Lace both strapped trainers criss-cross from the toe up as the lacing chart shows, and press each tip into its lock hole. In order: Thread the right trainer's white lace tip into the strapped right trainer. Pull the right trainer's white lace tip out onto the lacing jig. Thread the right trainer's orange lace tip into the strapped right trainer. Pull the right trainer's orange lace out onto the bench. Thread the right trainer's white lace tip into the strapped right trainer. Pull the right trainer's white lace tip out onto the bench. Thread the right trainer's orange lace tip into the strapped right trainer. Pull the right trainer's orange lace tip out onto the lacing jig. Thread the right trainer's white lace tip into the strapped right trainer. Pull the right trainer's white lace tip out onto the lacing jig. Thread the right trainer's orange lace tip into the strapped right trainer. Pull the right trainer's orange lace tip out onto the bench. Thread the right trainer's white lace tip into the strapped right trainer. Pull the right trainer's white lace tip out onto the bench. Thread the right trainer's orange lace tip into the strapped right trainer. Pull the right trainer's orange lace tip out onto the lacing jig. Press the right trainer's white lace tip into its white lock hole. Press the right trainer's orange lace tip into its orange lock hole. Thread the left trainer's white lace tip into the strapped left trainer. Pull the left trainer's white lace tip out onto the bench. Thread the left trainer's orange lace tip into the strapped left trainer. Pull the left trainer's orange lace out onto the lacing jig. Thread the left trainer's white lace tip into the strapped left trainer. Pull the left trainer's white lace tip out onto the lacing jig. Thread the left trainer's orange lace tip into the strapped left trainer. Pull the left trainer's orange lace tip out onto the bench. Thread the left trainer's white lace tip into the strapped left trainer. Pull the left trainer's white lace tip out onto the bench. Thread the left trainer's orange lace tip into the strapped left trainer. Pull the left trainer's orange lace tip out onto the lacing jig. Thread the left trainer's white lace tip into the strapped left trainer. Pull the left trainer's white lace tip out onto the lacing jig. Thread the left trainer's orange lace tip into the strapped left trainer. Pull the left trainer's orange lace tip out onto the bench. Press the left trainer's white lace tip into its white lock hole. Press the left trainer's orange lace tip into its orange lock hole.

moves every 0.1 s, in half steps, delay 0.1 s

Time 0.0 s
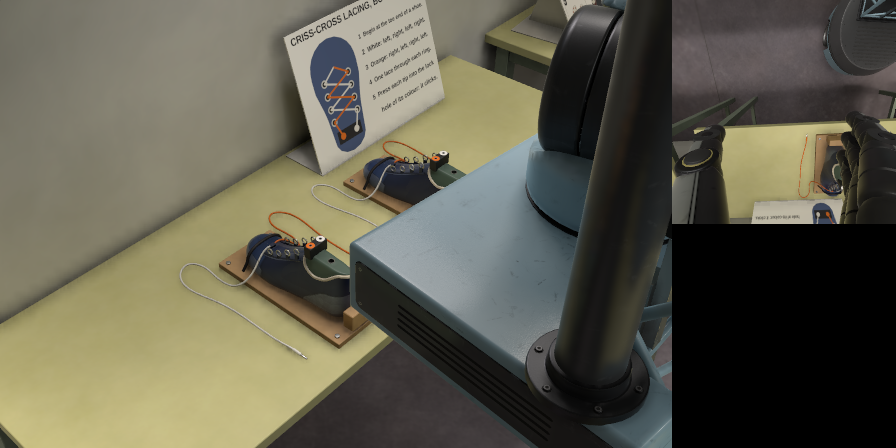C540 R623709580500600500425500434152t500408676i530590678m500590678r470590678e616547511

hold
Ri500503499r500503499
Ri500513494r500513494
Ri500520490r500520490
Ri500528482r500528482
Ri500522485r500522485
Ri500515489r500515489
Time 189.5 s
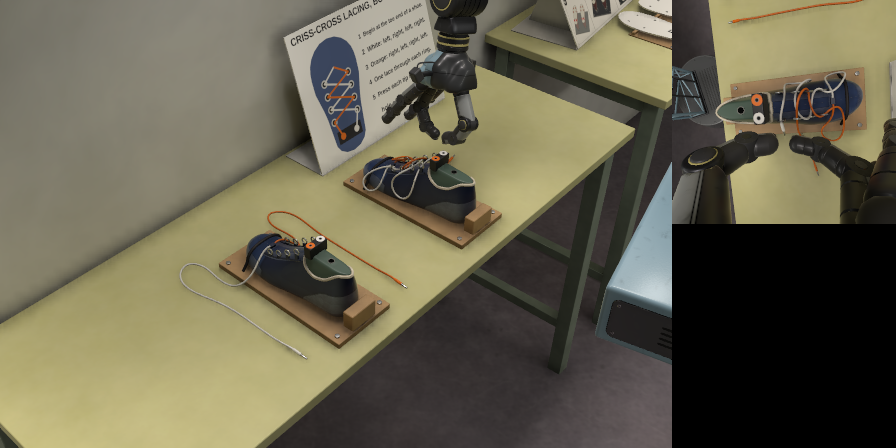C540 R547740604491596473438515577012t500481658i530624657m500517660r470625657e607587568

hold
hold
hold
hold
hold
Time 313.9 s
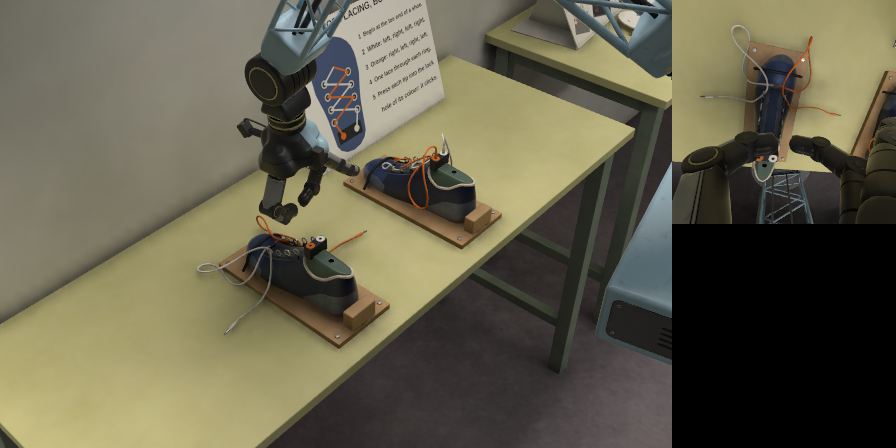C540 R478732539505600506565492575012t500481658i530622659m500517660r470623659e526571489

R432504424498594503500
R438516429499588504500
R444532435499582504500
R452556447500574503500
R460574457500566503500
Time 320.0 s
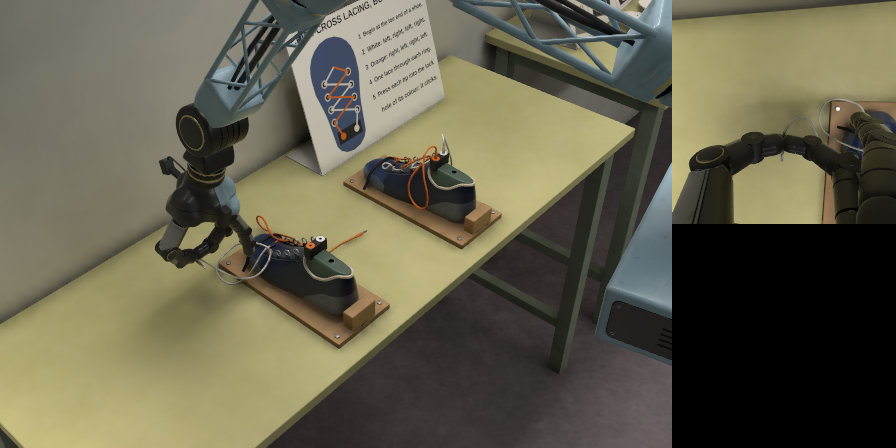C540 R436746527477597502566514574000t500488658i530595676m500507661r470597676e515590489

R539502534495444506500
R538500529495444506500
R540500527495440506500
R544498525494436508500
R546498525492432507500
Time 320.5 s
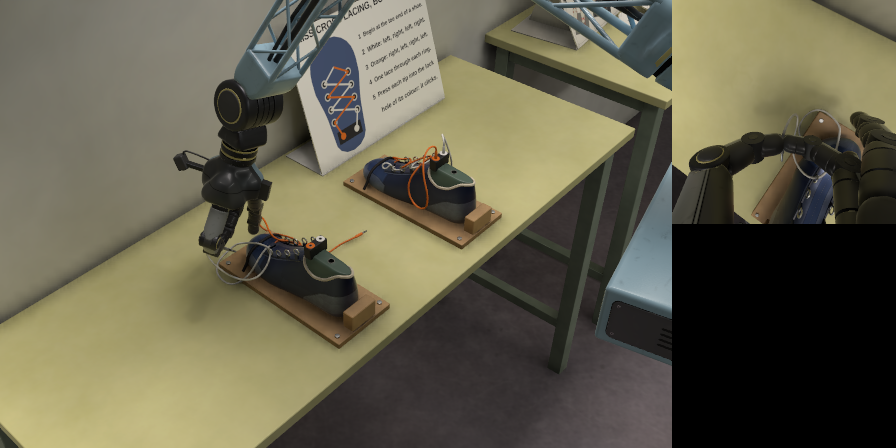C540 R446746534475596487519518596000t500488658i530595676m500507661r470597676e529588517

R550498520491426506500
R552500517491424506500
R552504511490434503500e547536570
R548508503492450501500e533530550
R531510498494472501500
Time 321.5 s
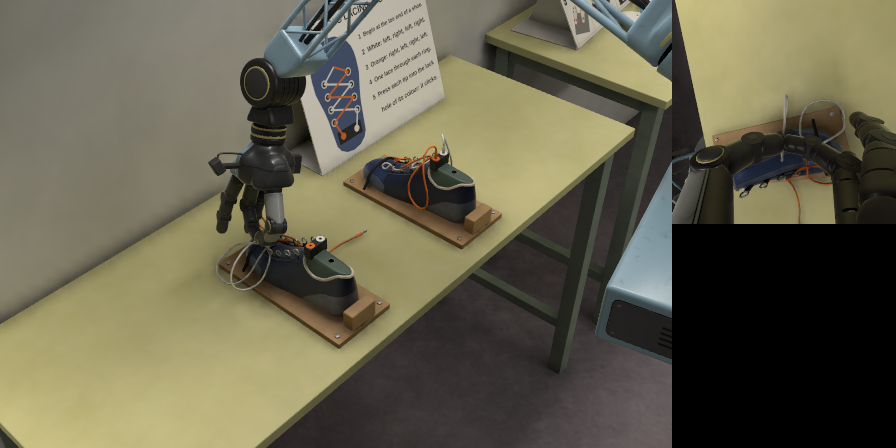C540 R462747538487593465451525584000t500488658i530593677m500507661r470595676e546597543

R506502502i500500501r500498501
R524508508t500507496i500503499m500488493r500501499
R538516516t500505497i500507497m500492495r500506497
R535520516t500504498i500512494m500493496r500512494
R521520508i500513493r500513493
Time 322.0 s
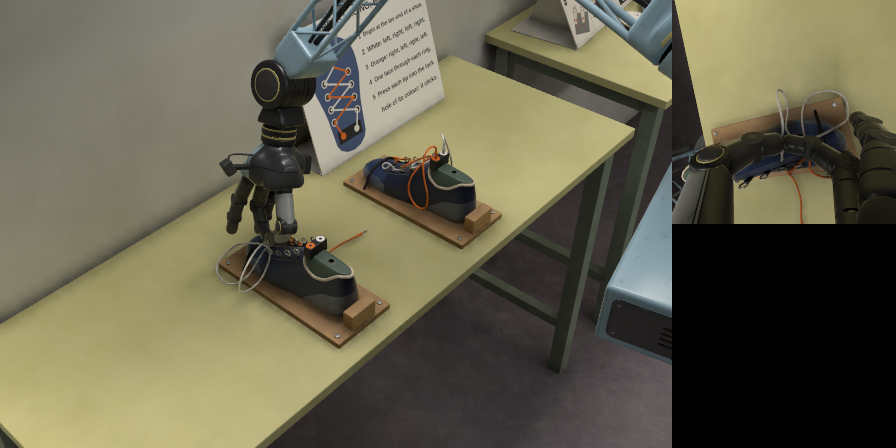C540 R467749540487593465451525584000t500488658i530596676m500507661r470595676e548597545

R509512502t500505497m500492495r500510495
Rm500491495
Rt500506496m500490494r500502499
R500502500i500499501r500499501
Rt500507496i500497502m500489493r500497502
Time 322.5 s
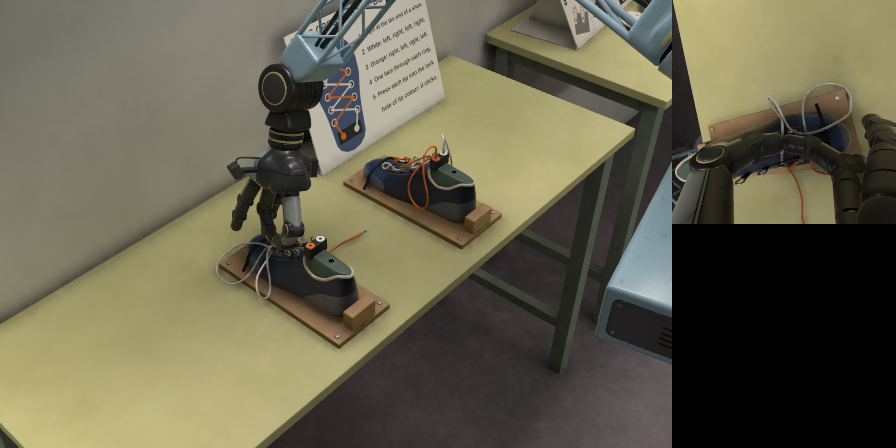C540 R469751541487593465451525584000t500488659i530607670m500507661r470607670e549598546

Ri500496502m500488493r500496502
Rt500508495m500487492
Ri500496502r500496502
R502502501t500509495m500486491
R508502503t500509494i500499501
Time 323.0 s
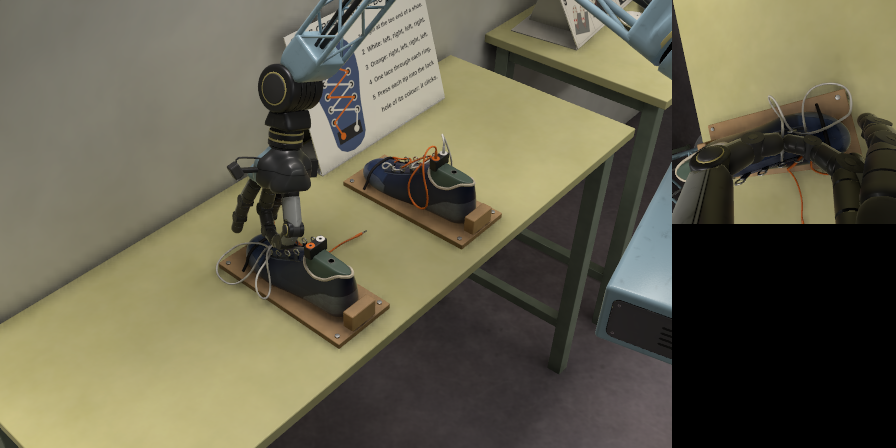C540 R469751541487593465451525584000t500488659i530602673m500507661r470602673e549598546

R514504508t500510494i500501500m500485490r500501500
R518506509i500502499m500484490r500502499
R517504508501500498500t500510493m500483489
R514502508502500497500t500509495i500497501m500486491r500497501
R512504507508500493500i500495502r500495502e491488486
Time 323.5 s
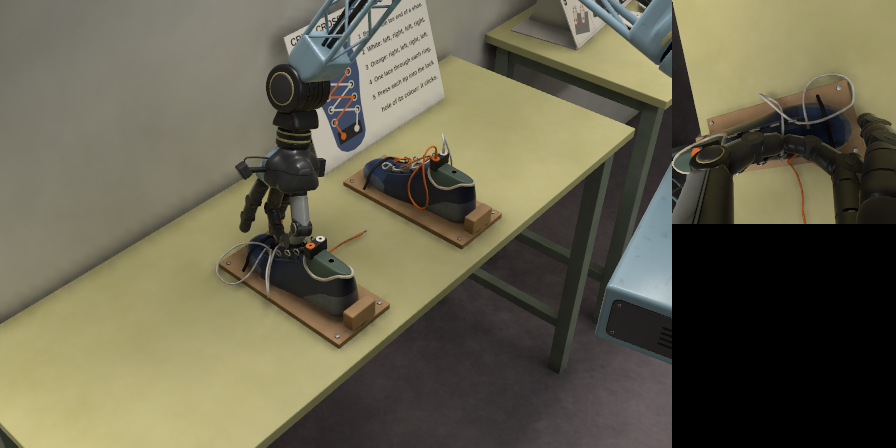C540 R473752543488593465451525584000t500488659i530602673m500507661r470603673e551598547

R509506502518502483500i500494503r500494503e463486462
R501504498522502477500t500510493m500484489e446484445
R497500498516500482500t500512492m500481487r500497502
Rt500513491i500498501m500479485
Ri500499500r500499500
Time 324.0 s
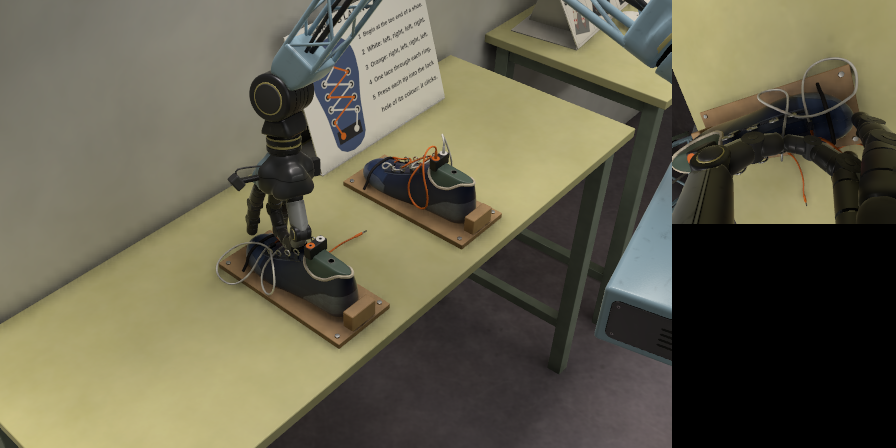C540 R474754543500597477455521587000t500488659i530596676m500507661r470596676e543595540

Rt500510493i500498501m500483489r500498501
Rt500509495m500485491
hold
R500498500
R498498499t500509494
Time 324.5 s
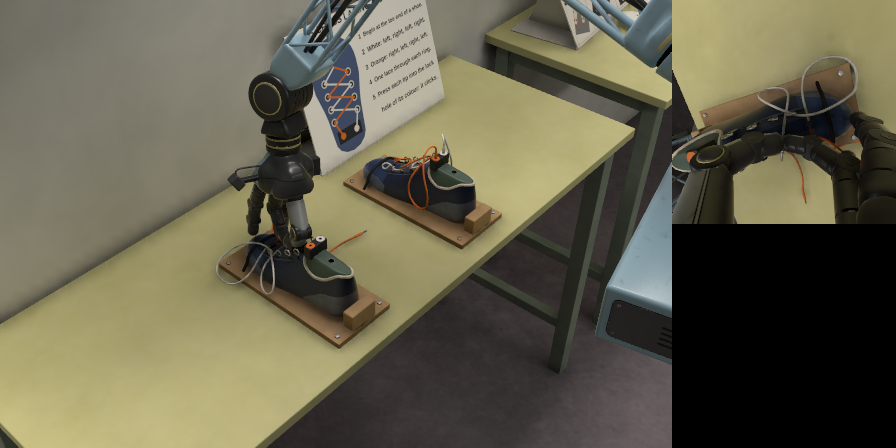C540 R474753544500597477455520587000t500488659i530594677m500507661r470594677e543595539

hold
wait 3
Rr500500499
Rt500506495i500506497m500489492r500506497
Rt500500497i500517491m500499496r500517491
Rt500494499i500522488m500508498r500521488
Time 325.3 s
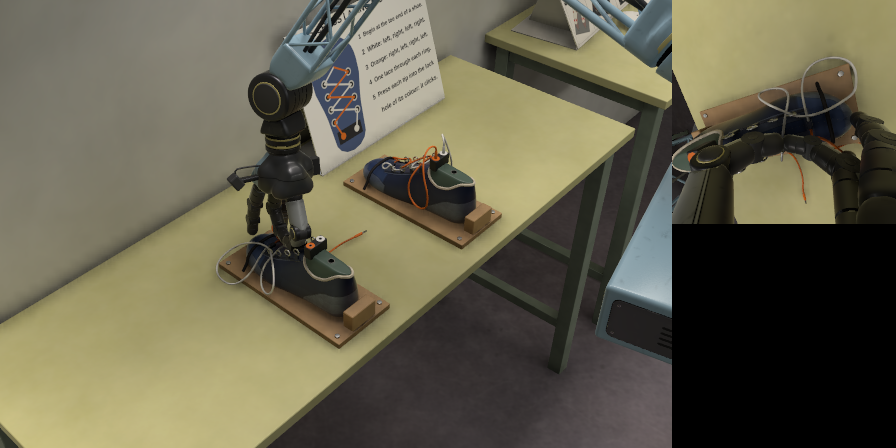C540 R474753543500597477455520587000t500488659i530597675m500507661r470597675e543595539

Rt500493500i500520487m500510499r500516490
Rt500493501i500514489m500510501r500515489
R500500500t500497500i500510491m500505501r500512490
Rt500499500
Ri500504497
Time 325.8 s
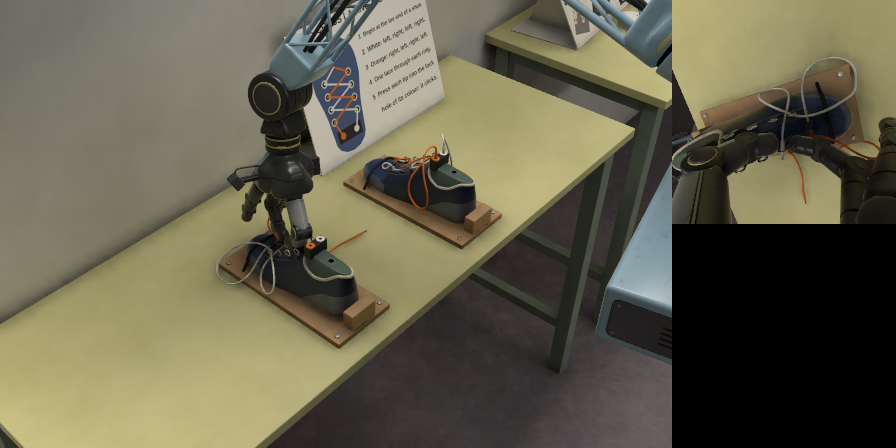C540 R474753544500597477455520587013t500481658i530622659m500517660r470622659e543595539

hold
Rr500501500
R500496500
R500492503
R500486503
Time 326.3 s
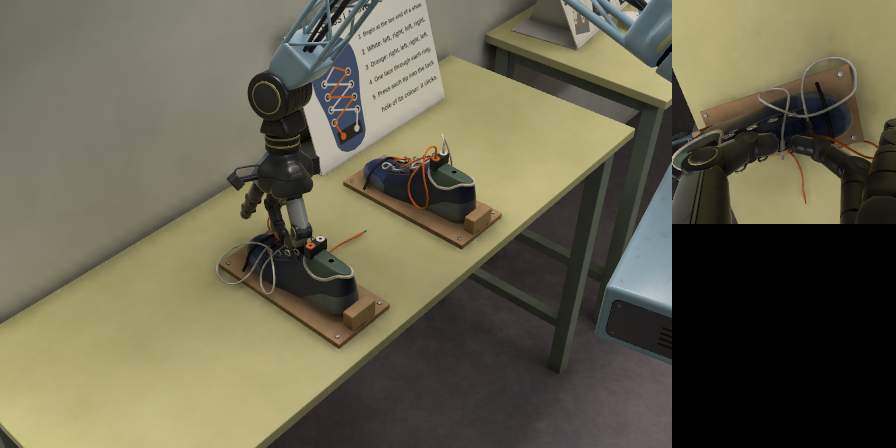C540 R474753544500597477455521587012t500481658i530625657m500517660r470625656e543595539

R502482504500498503500
R508480509498492506500
R518482516497486510500
R526484522495480516500
R530486523493474520500
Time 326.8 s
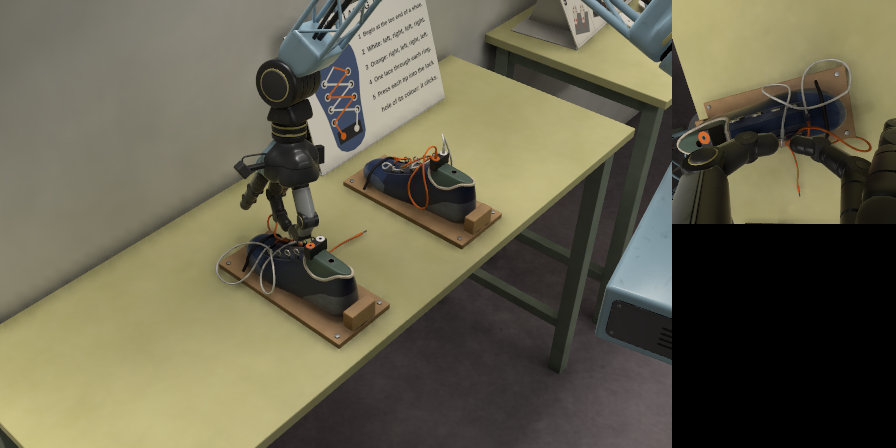C540 R476749546496597476448519583013t500481658i530625657m500517660r470625657e547592541

R522492517493480512500
R510498507496492505500
hold
hold
hold
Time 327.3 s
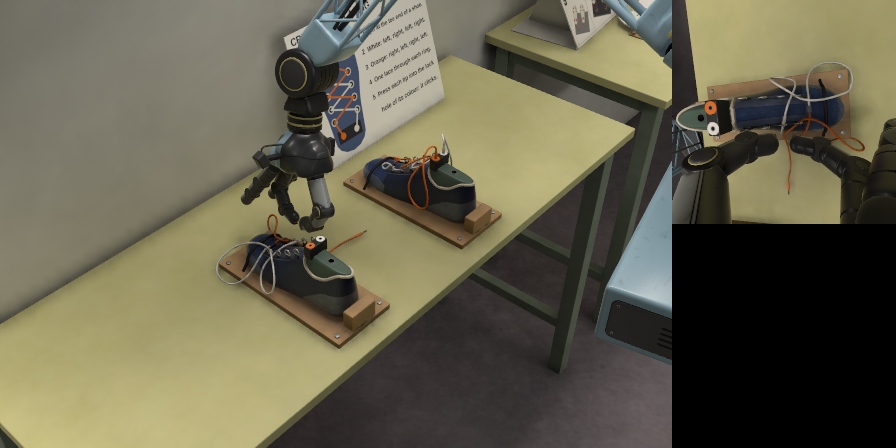C540 R480747548492596472437517576013t500481658i530625657m500517660r470625657e556592549

R502500501
hold
R503500502
hold
R502500501
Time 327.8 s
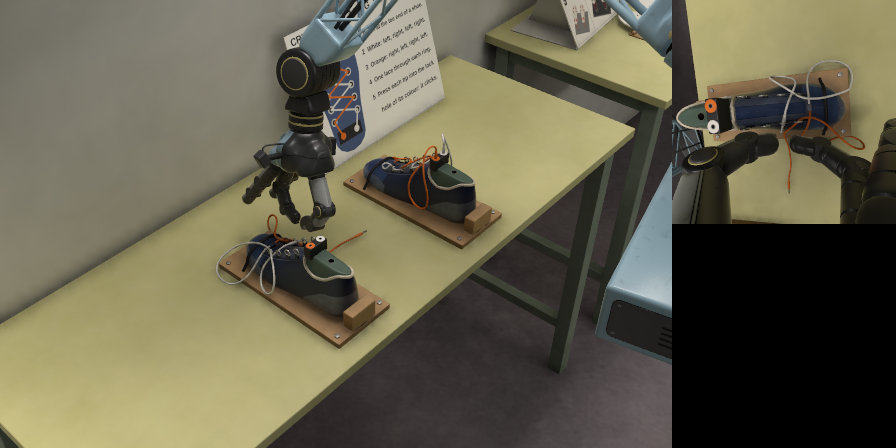C540 R480747549492596472438517576013t500481658i530625657m500517660r470625657e557592549

hold
hold
R502510497489494514500
R502522494478488526500
R506528499473486530500
